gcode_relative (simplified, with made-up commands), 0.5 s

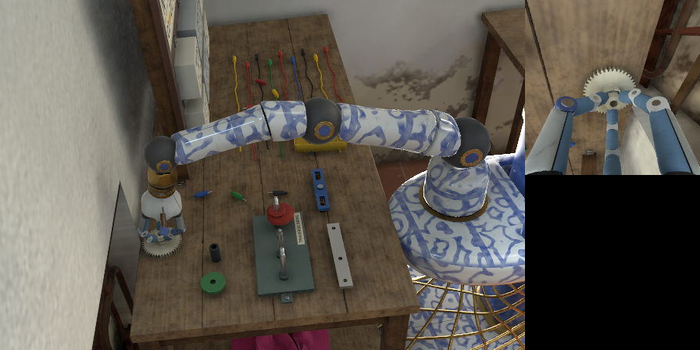R 754 -37 37, 20 -9 -98, 85 -49 22, 20, tips 0 -16 145, 16 9 146, -16 9 146. Base. Camera 605 931 1037, -8 -74 -67, -98 18 -8

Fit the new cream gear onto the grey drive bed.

G91 G1 X-1.6 Y0.1 Z22.8 A-0.4 B-0.2 C0.0 S4.5
M100 (thumb) 0.0 0.0 1.1
